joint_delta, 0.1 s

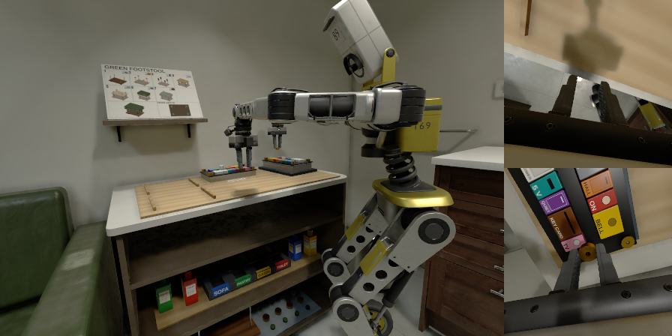R joints 88 75 -78 70 -94 100 -131, 425 -553 950, 0 1 -100, 81 58 1, 23. L joints 93 5 -90 63 -88 92 16, 517 -4 926, 0 0 -100, -67 -74 0, 31. Torso joints 356. Base. Camera 318 870 1075, 19 -97 -18, -98 -18 -4

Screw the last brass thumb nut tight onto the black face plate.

R504496505398476500399477 B500500500
